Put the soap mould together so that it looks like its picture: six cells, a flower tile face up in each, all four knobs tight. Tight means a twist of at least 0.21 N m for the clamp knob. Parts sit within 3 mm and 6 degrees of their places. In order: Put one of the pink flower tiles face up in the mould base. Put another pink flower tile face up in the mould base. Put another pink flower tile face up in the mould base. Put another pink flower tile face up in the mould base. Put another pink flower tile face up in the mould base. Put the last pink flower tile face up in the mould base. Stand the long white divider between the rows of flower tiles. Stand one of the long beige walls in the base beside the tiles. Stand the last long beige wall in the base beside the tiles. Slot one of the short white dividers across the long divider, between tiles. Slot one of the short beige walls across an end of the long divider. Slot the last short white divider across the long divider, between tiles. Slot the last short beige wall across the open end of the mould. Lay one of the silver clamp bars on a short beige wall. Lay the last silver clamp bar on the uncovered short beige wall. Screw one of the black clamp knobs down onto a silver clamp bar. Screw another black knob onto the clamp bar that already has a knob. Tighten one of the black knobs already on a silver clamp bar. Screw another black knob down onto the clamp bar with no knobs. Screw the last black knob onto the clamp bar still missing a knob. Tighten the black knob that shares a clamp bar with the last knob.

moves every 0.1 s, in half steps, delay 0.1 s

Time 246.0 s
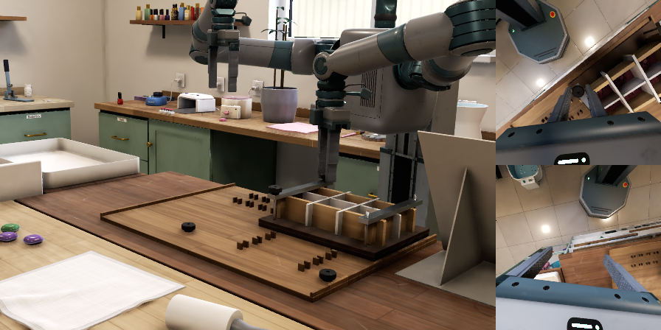C512 R482541706500600500546500411128e466511780 L550583599500600500548500412036e609493543

L502498502500350502500
L502498500500350500500e496498501
L502498500500348500500
L502498500500348500500e495492503
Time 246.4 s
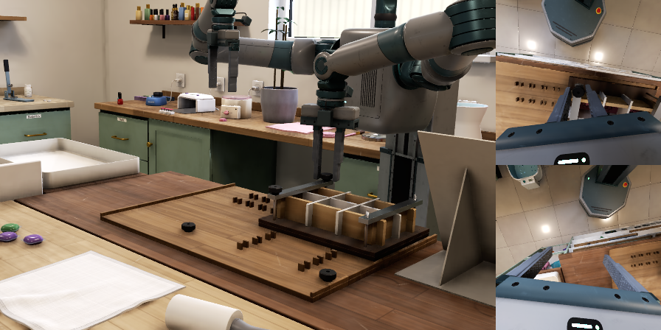C512 R482541706500600500546500411128e466511780 L550583600500600500594500466036e609492543

L502498502500348502500
L502498502500350502500
L502498502500350502500e498496502
L502498500500350500500
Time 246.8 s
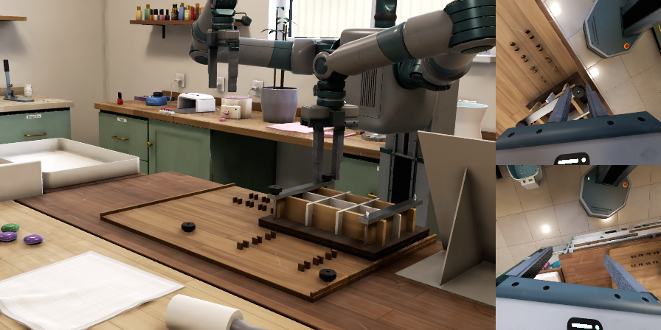C512 R482541706500600500546500411128e466511780 L550583600500600500584500555036e608492544

L502498500500350500500e495492503
L502498500500348500500
L502498502500348502500e495494503
L502498502500348502500
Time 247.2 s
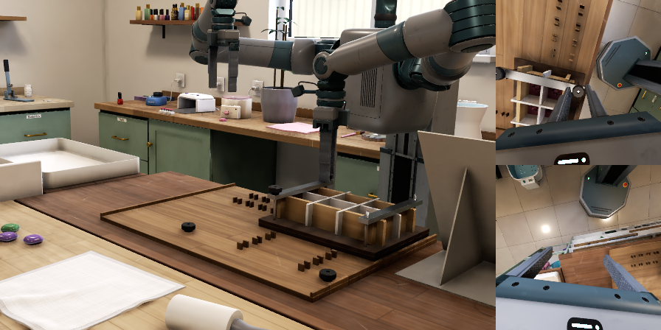C512 R482541706500600500546500411128e466511780 L550583599501600500516500599036e608491544

L502498502500350502500e495494503
L502498500500350500500
L502498500500350500500e495494503
L502498500500374500500
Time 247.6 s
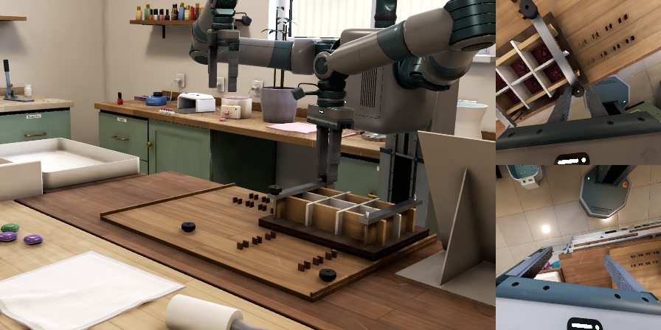C512 R482541706500600500546500411128e466511780 L550583600500600500439500579036e608490544

L502498502500418500500
L502500502500460500500
hold
hold
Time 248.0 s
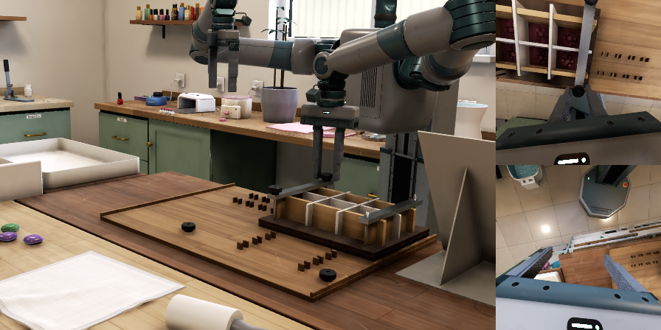C512 R482541706500600500546500411128e466511780 L550583600500600500411500545036e608490544

L502498500
L502498500498500500464
hold
hold
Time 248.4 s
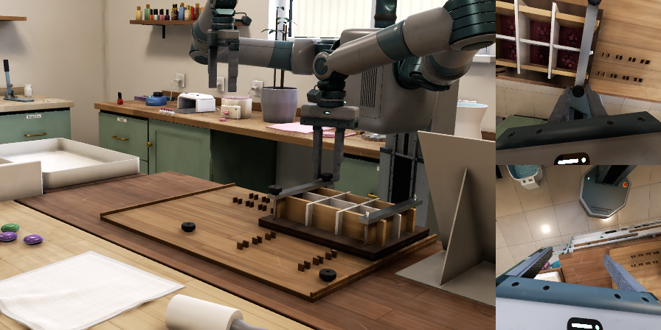C512 R482541706500600500546500411128e466511780 L550583600500600500410500543029e608490544

L502498500500500500500
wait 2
L502496502500508500500
L502496502500546500500e499524494
L502496502500592500500
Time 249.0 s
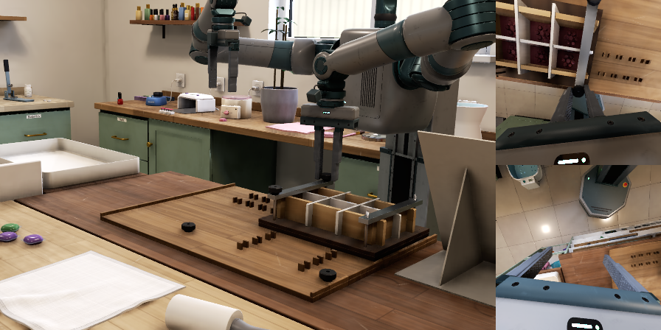C512 R482541706500600500546500411128e466511780 L550583600500600500411500545029e608490544

L502496500500630500500
L502496500500646500500e500510498
L502496500500652500500
L502496502500654500500
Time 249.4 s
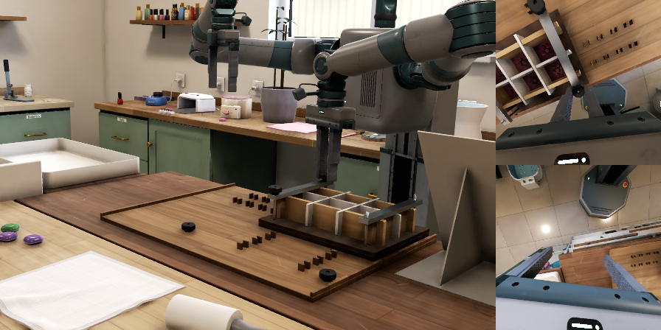C512 R482541706500600500546500411128e466511780 L550583600500600500457500590029e609494543

L502496502500654500500e496504501
L502496502500656498500
L502498502500656498500e496500499
L502498502500656498500
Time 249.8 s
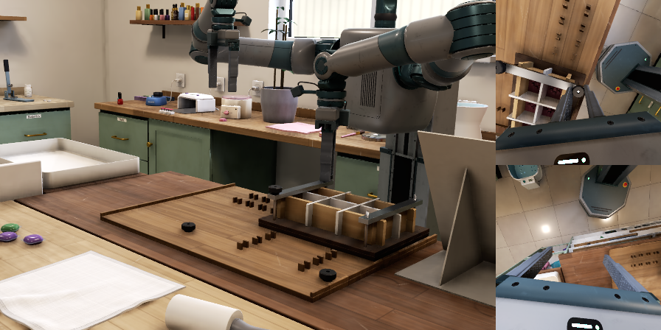C512 R482541706500600500546500411128e466511780 L550583599500600500549500587029e609495543

L502498502500654500500e498500502
L502498502500654500500
L502498502500654500500e495498503
L502498502500656498500
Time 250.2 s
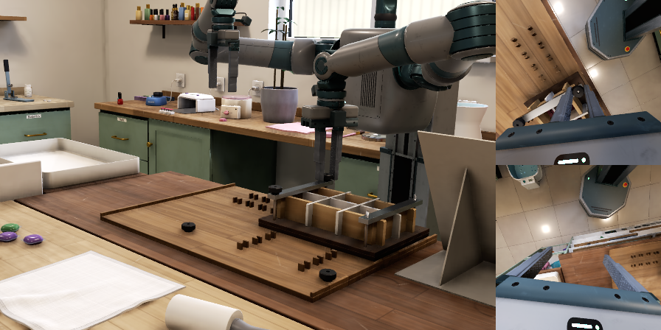C512 R482541706500600500546500411128e466511780 L550583600500600500597500522029e609495543

L502498500500656498500
L502498500500656500500e498506500
L502498500500644500500
L502498500500604500500
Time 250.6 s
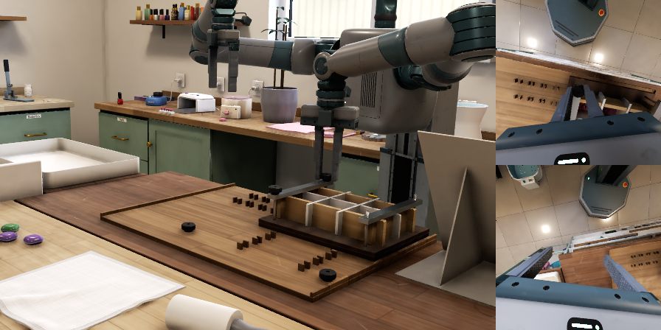C512 R482541706500600500546500411128e466511780 L550583599500600500583500444028e609496543

L502498502
hold
hold
hold
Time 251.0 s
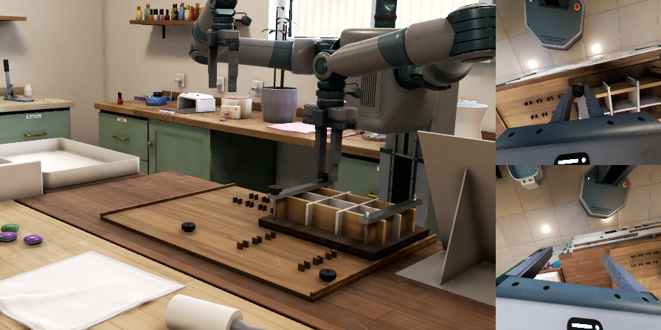C512 R482541706500600500546500411128e466511780 L550583599500600500567500426029e609496542

L502498502500502500514
L502498502500502500513
hold
hold
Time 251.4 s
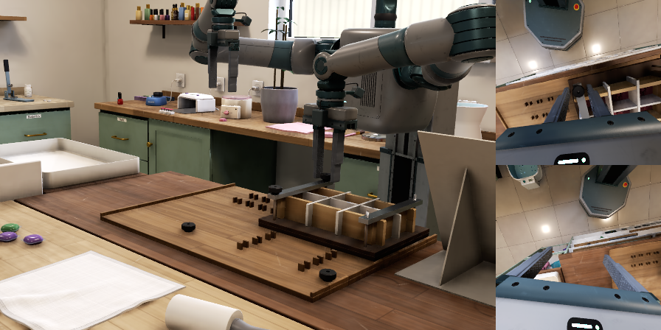C512 R482541706500600500546500411128e466511780 L550583600500600500566500425042e609496542

hold
L502498500
hold
L502488500
L502474500
L497454497498490500500
L492440490498476500500e505466507
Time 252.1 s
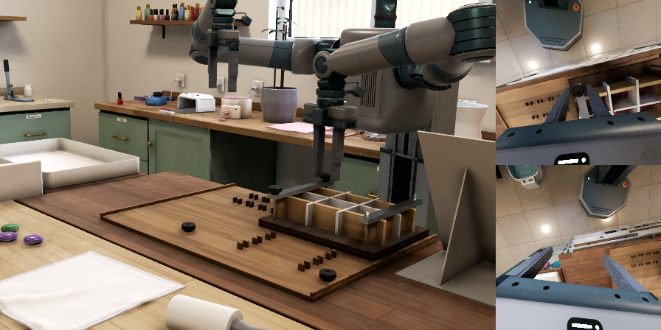C512 R482541706500600500546500411128e466511780 L550581599500600500566500425042e610495543

L482438482500442500500e507464508
L473446472500408500500e507466508
L468460466500378500500e501474506
L467470464500362500500e497480505
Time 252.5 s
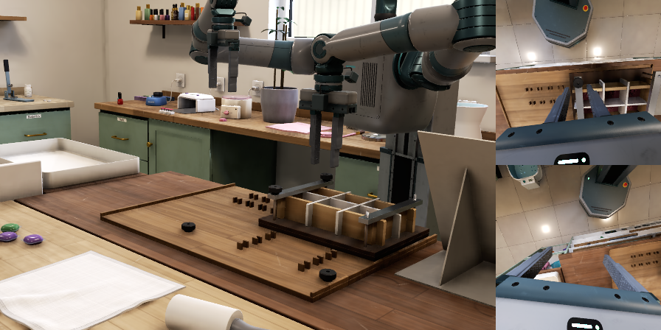C512 R482541706500600500546500411128e466511780 L547573597500600500582500443042e611490543

L468478466500354500500e495482505
L470484467500352502500e495486505
L472488469498352502500e490484506
L472490469498354502500e489486506
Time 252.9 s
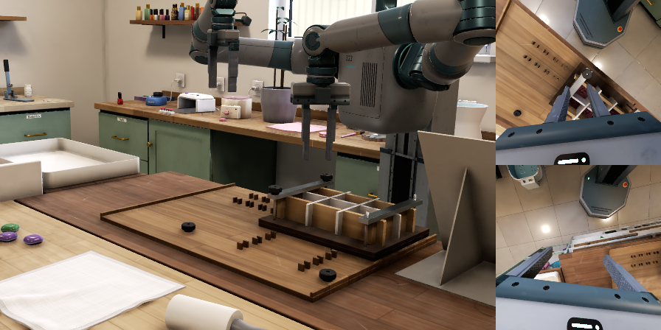C512 R482541706500600500546500411128e466511780 L541569591500600500596500526042e611487544

L472492469498354500500e487486505
L472494469500352500500e486484507
L473496472500352502500
L473498472500352502500
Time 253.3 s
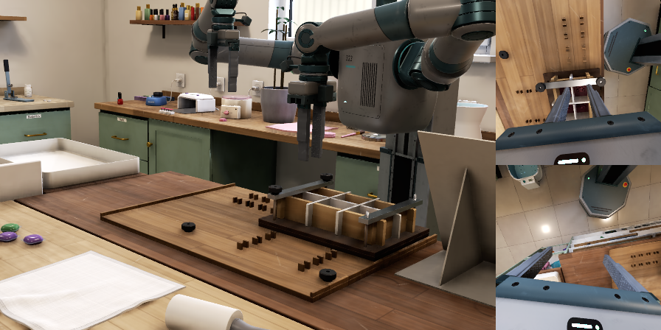C512 R482541706500600500546500411128e466511780 L537568586501600500548499588042e609484545

L473498472498352502500e484486507
L473498472498352500500e482482508
L473498472498352500500e479482510
L473498472500352502500e482486508
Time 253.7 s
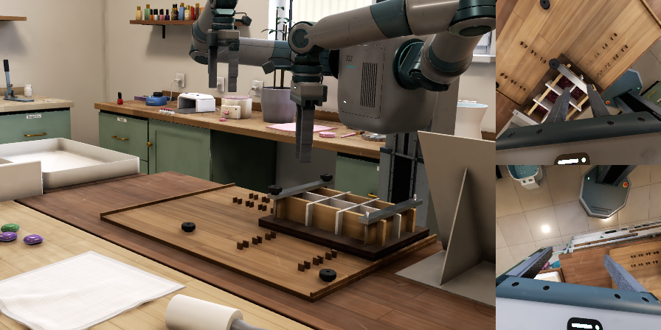C512 R482541706500600500546500411128e466511780 L532568581501600500469500595042e607482547

L473500472500354502500e484506500
L472500469498354502500e482510500
L472504469498352500500e477508501
L470506467500352500500e474498507
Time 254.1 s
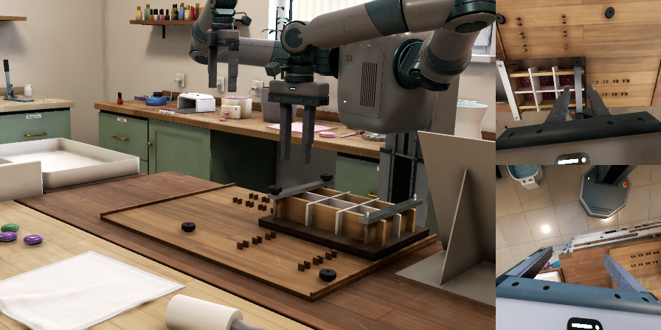C512 R482541706500600500546500411128e466511780 L528568577500600500415500553042e606482547

L468508466500352500500e475506503
L467512464500352502500e473516500
L467518464498358500500
L469526464498368500500
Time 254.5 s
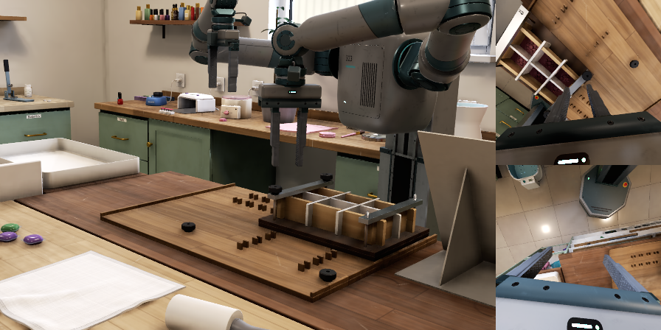C512 R482541706500600500546500411128e466511780 L523570571500600500403500475042e603483547

L472534469498400500500
L480540477500438502500
L488542487
L497540495
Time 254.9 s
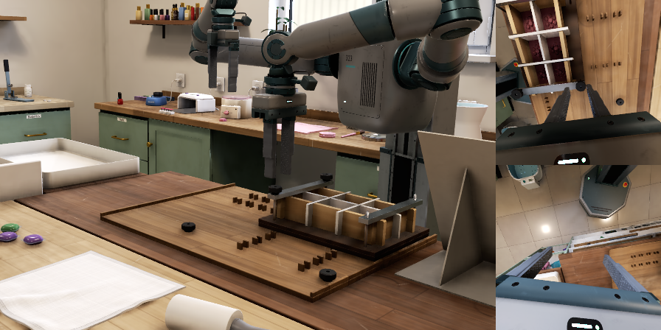C512 R482541706500600500546500411128e466511780 L518575566501600500435501424042e598485547

L500534500
L502528500
L502522502
L502514502
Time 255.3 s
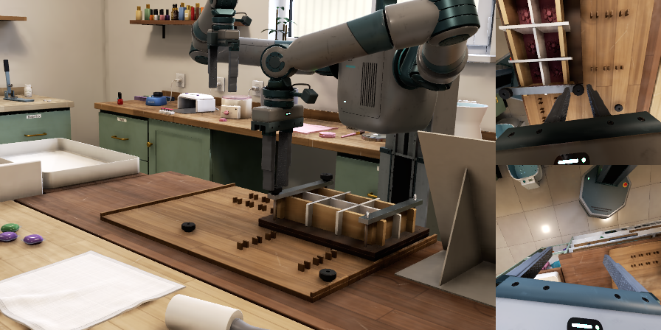C512 R482541706500600500546500411128e466511780 L518581565500600500438500421042e597488547

hold
hold
hold
L502498500500500500460
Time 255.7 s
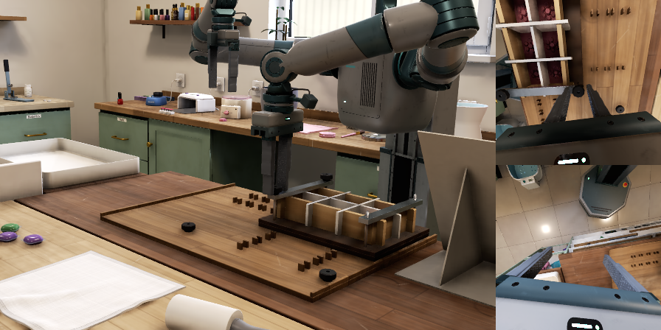C512 R482541706500600500546500411128e466511780 L517583565500600500438500421042e597489547

L502498500500500500460
L502498500500500500466
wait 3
L502498500500502500500
L502500500500534500500e497524495
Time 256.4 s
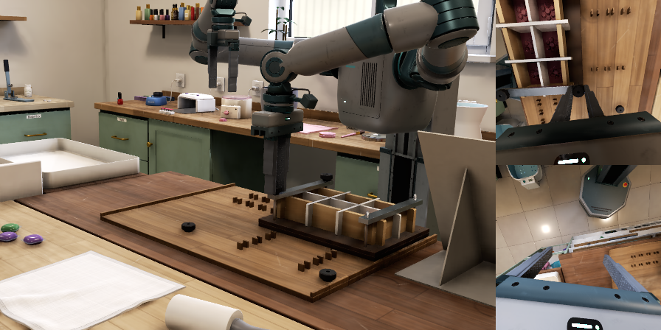C512 R482541706500600500546500411128e466511780 L517583565500600500438500421028e597489547

L502500500498580500500e501552488
L502500500498620500500
L502500500500642500500
L502500500500650500500
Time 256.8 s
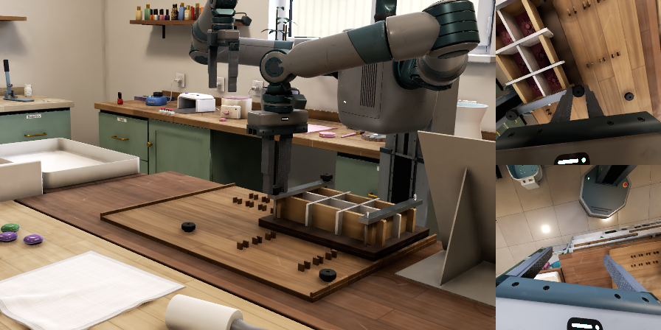C512 R482541706500600500546500411128e466511780 L517583565500600500408500461028e598495545

L502500500500654500500
L502500500500654500500e496512499
L502500500500656500500
L502500500500656500500
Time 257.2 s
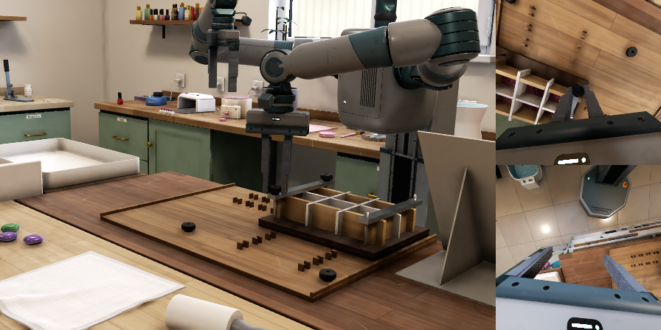C512 R482541706500600500546500411128e466511780 L517583565500600500405500532028e598498544

L502500500500656500500
L502500500500654500500e492510500
L502500500500654500500
L502500500500654500500
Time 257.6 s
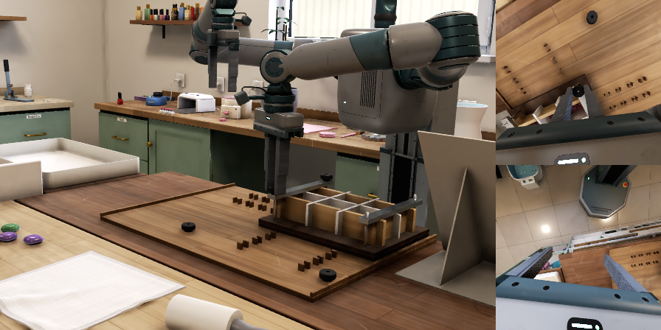C512 R482541706500600500546500411128e466511780 L517583565500600500470500596028e599500544

L502500500500656500500e494506501
L502500500500656500500
L502500500500656500500
L502500500500656500500
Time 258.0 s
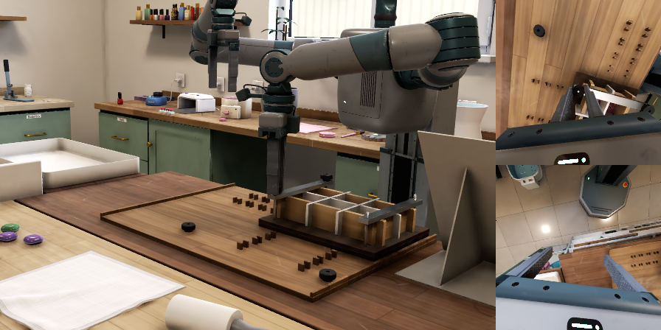C512 R482541706500600500546500411128e466511780 L517583565500600500542500591028e599500544

L502500500500656500500e496512499
L502500500500658500500
L502500500500658500500
L502500500500656500500e498506500
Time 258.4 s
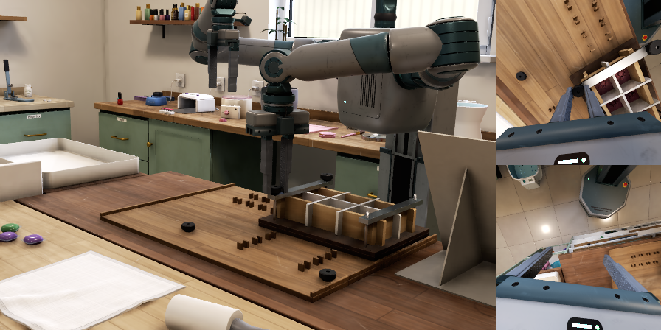C512 R482541706500600500546500411128e466511780 L517583565500600500598500520030e599502543

L502500502500624500500
L502500502500578500500
hold
hold
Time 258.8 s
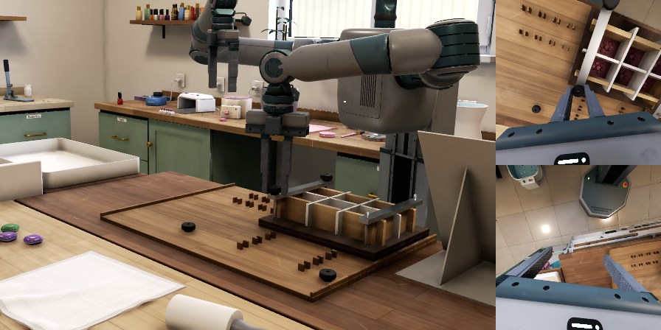C512 R482541706500600500546500411128e466511780 L517583565500600500595500468029e599503543

hold
hold
L502498502500504500515
L502498502500502500511
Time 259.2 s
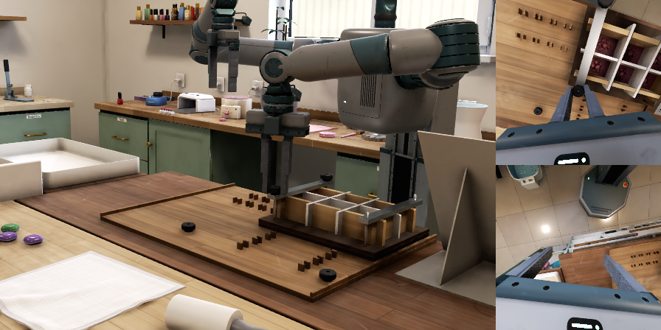C512 R482541706500600500546500411128e466511780 L517583565500600500594500467030e599503543

hold
hold
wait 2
L502492500
L502480500
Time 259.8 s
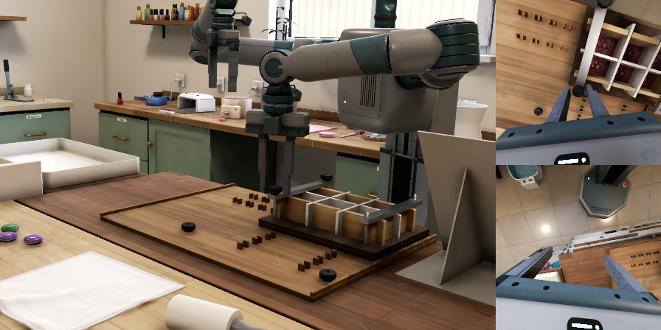C512 R482541706500600500546500411128e466511780 L517583565500600500594500466040e599503543

L502462500
L502442498
L505430487500498500500
L515432458500488500500
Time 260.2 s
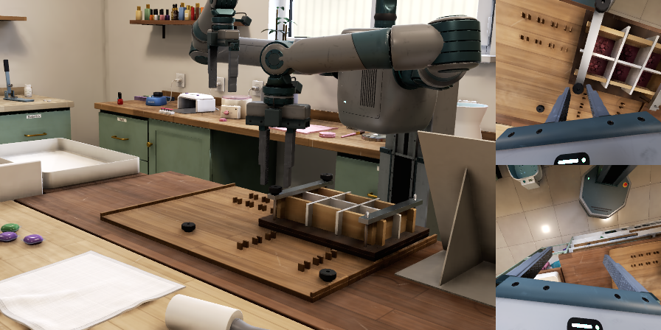C512 R482541706500600500546500411128e466511780 L517576565500600500594500466040e600500544

L525444422500474500500e536482496
L536462383500456500500e549490492
L544476356500438500500
L549488341498424500500
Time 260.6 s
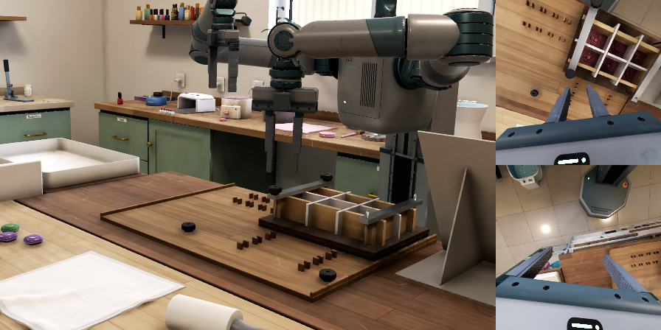C512 R482541706500600500546500411128e466511780 L522569549500600501599500485040e607498542

L551496335498416500500
L551504333498410500500
L551514335498410500500e511514496
L550534339498412500500e498518498
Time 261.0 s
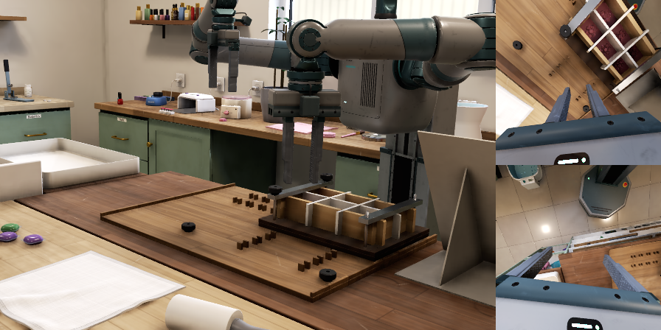C512 R482541706500600500546500411128e466511780 L528569526500600501597500525040e612500541

L545556350498418500500
L541588370496428499500
L531610394496444499500
L522616429496464499500
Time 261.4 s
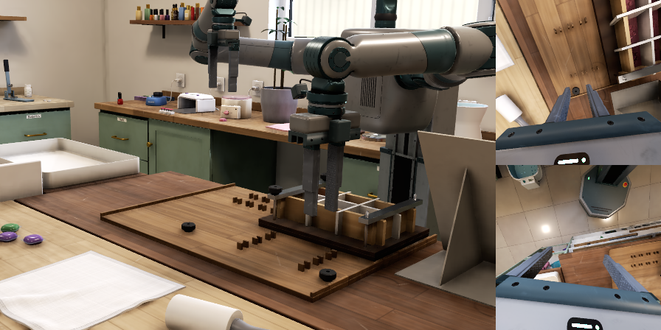C512 R483541706500600500546500411128e466511780 L536581501500600501574499567040e611506541

L513604458
L506578481
L503550495
L502526500
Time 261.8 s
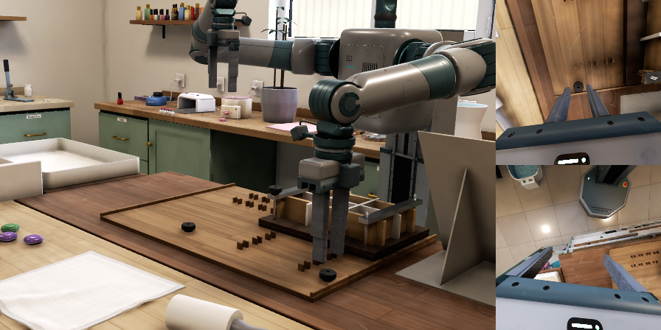C512 R482541706500600500546500411128e466511780 L537595495501600501569499573040e608512541

L502512502
hold
hold
hold
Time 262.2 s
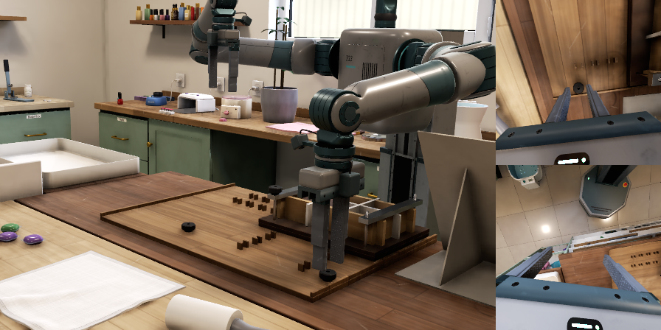C512 R482541706500600500546500411128e466511780 L538597495500600500569500573040e608513541

hold
hold
hold
L499496504
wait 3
L501504504
L502514502
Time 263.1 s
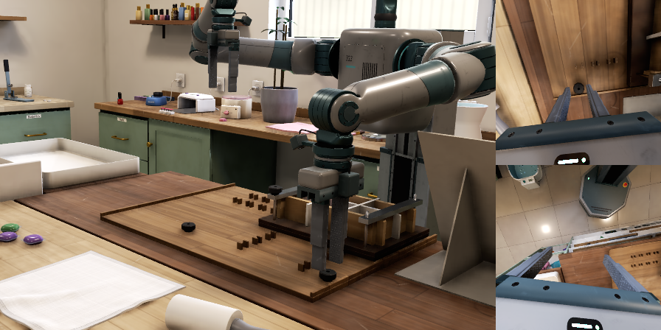C512 R482541706500600500546500411128e466511780 L537597495500600500569500573040e608513541

L503524503
L502528502
L502524502
L502518502
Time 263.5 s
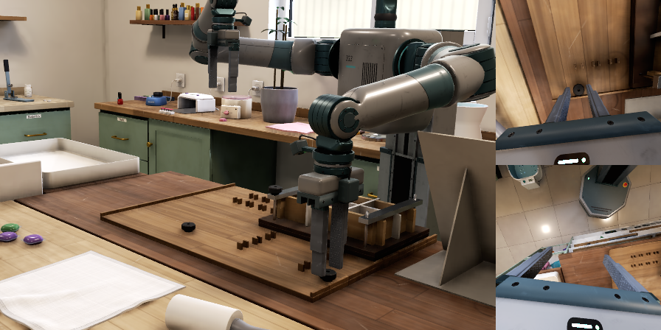C512 R482541706500600500546500411128e466511780 L537601495500600500569500573040e607515541

L502508502
L502502502500500502500
hold
hold
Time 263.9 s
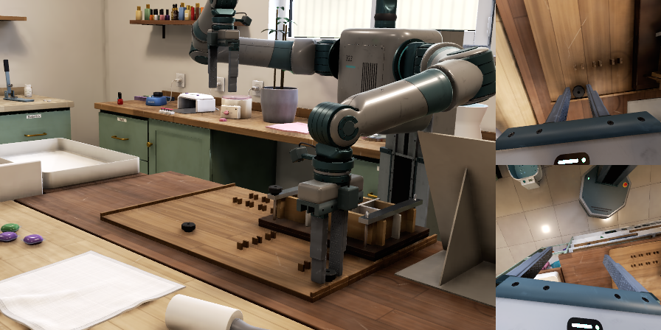C512 R482541706500600500546500411128e466511780 L537603495500600500569500573040e608516541

hold
L502496502500500500460
hold
hold
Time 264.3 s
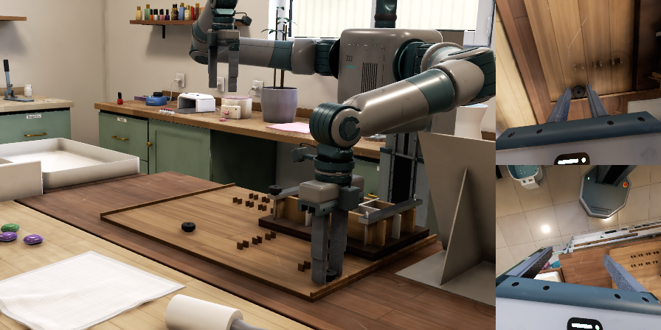C512 R483541706500600500546500411128e466511780 L537603495500600500569500573029e608516541

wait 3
L501494504
L501486504
L501474504
L501452504
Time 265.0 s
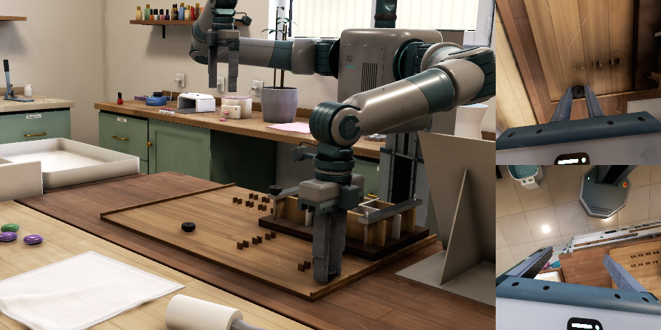C512 R482541706500600500546500411128e466511780 L538602495500600500569500573029e608515541

L503430507500494500500e500468500
L506410511500466500500e508458500
L511402517500432500500e516454500
L514408521500396500500e520456500
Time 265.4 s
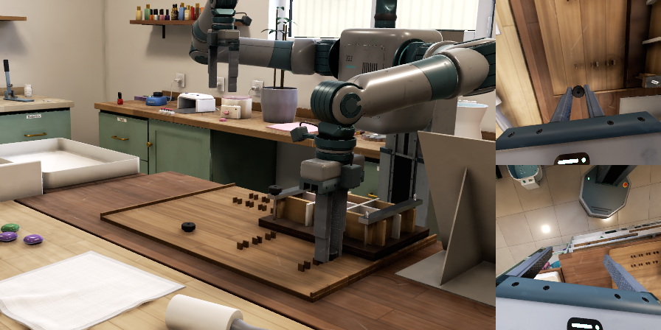C512 R482541706500600500546500411128e466511780 L538590496500600500558500581029e611509540

L515420524500374500500
L516434528500364500500
L518444531500360498500
L519454533500360500500
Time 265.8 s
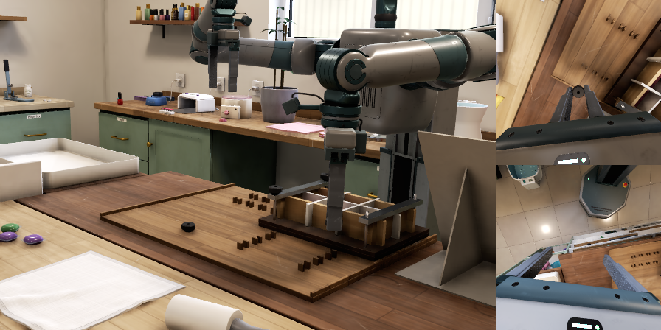C512 R482541706500600500546500411128e466511780 L540579499500600499501501600029e615505540

L521462535500360500500e526478502
L522468538500360500500
L524474540502360500500
L525480542502362500500
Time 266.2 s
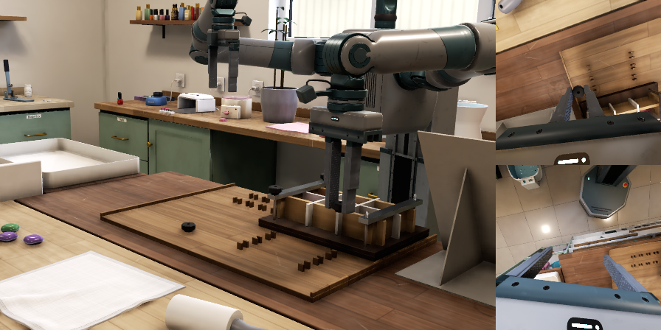C512 R483541706500600500546500411128e466511780 L543574505500600499432501573029e620502541

L525488544502362500500
L527492545500362500500
L527496547500360500500e533496501
L528498549500360500500e534496501
